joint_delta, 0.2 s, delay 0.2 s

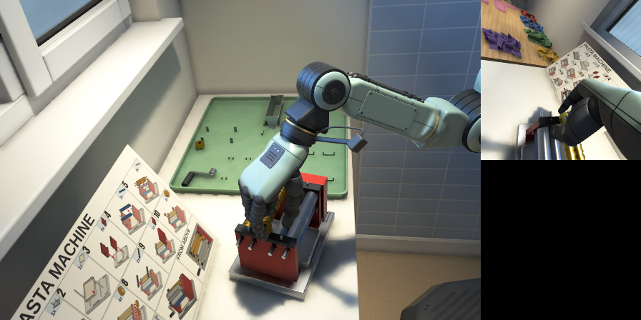R joints -69 22 99 11 -85 -15, 251 594 157, 0 1 -100, 6 100 1, 15, tips 21 33 148, 20 84 151, 8 52 89, -14 48 80. Torso joints 689. Base. Camera -211 913 720, 70 -40 -59, -56 -82 -11

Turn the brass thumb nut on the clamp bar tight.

R526512483515498477501t498498500i499496499m500500500r500500500
